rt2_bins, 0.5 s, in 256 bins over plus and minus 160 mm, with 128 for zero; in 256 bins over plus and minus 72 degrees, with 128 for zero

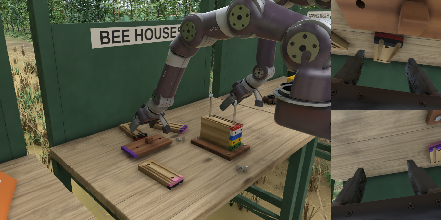R 507 -189 114, 64 1 -77, -1 100 0, 76. L 671 168 65, 68 -9 -73, 14 99 0, 76. Base. Camera -160 808 514, 69 -64 -34, -68 -73 0

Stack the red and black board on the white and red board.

0 128 128 128 128 128 128 48 149 125 95 128 128 127 48 128 128 128
